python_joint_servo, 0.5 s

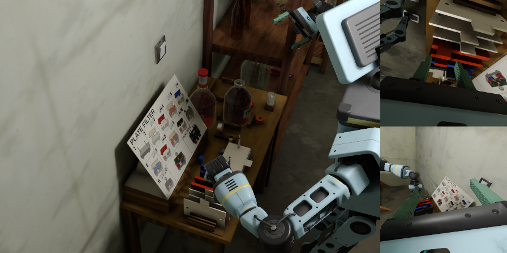R joints 59 59 -13 130 -79 47 -26, 393 -169 578, 47 88 -7, 81 -40 43, 110. L joints 63 62 -63 105 91 -73 -50, 424 281 168, 3 -40 -92, 100 7 0, 50. Torso joints 510. Base. Camera 67 1290 1544, 31 -64 -71, -90 -44 0
right.servo_j([1.023, 1.023, -0.232, 2.270, -1.377, 0.826, -0.452])
right.gripper.move(0.110)
left.servo_j([1.095, 1.086, -1.100, 1.831, 1.581, -1.270, -0.867])
left.gripper.move(0.050)
torso.move(0.510)
base.move(0.000, 0.000, 0.000)

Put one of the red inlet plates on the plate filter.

left.servo_j([1.051, 1.042, -1.128, 1.807, 1.510, -1.222, -0.858])
